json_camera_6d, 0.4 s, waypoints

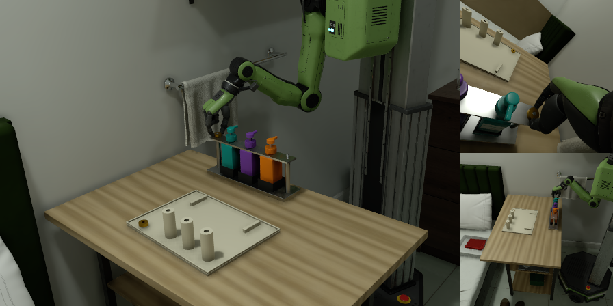R -42 -69 1692, 1 89 45, -88 22 -42, 10, tips 12 29 124, 16 64 125, 7 43 64, -10 42 57. Base. Camera 1505, -5 -92 -40
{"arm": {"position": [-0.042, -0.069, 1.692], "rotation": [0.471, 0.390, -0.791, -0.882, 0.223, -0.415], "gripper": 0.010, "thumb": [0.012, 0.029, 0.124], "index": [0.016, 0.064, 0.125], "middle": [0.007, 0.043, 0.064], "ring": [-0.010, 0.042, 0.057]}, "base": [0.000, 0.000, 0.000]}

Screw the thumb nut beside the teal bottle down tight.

{"arm": {"position": [-0.043, -0.070, 1.693], "rotation": [0.304, 0.326, -0.895, -0.951, 0.166, -0.262], "gripper": 0.000, "thumb": [0.019, 0.047, 0.119], "index": [0.018, 0.048, 0.120], "middle": [0.007, 0.044, 0.063], "ring": [-0.010, 0.042, 0.056]}, "base": [0.000, 0.000, 0.000]}
